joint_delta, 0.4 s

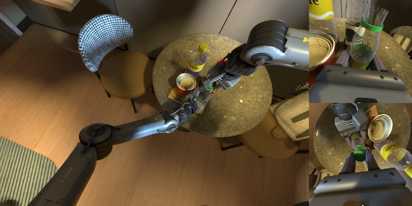R joints 113 58 -118 118 -73 -3 -152, 468 -310 1007, 20 -3 -98, 85 50 16, 34. L joints 52 -8 -105 65 17 -23 -114, 484 -321 874, 55 -78 -31, -81 -58 2, 56. Torso joints 435. Base. Camera 215 -10 1542, 36 -6 -93, -17 -99 0

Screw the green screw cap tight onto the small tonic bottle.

R486500495494512488494467 L500500499499500500499498 B500500500
